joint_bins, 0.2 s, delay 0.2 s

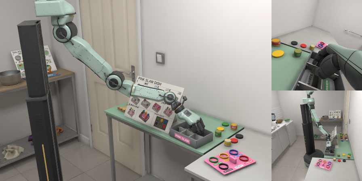R joints 19 38 40 -33 -37 69, 805 -294 46, 34 0 -94, 44 -88 16, 8, tips 20 42 148, 32 69 149, 9 69 149, -13 52 67. Torso joints 771. Base. Camera 219 -1857 891, 13 93 -33, 99 -15 -4

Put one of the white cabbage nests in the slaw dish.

128 124 152 139 110 113 26 128 128 128 127 128 128 128 129 129 128 127 131 128 128 128 128
